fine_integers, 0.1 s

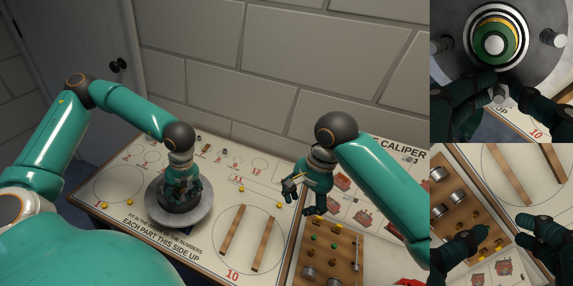R 424 -266 211, 0 0 -100, 55 84 -1, 28, tips 0 -23 145, 12 22 146, -12 22 146. L 361 32 124, 0 1 -100, 63 -78 -1, 11, tips 0 14 144, 12 -12 145, -12 -15 146. Base. Camera 24 -195 710, 68 28 -67, 42 -91 5
42382,-26634,21063,-8975,-30069,66,2794,0,-2280,14529,1151,2247,14645,-1152,2201,14632,36060,3228,12394,-29551,-10417,14,1098,0,1437,14427,1152,-1199,14492,-1151,-1543,14614,0,0,0

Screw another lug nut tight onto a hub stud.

42915,-25549,20863,-9106,-30029,65,2831,0,-2208,14544,1152,2184,14588,-1151,2193,14624,35973,3137,12488,-29588,-10397,20,0,0,337,13927,1151,-599,14292,-1152,-543,14214,-6,0,-1
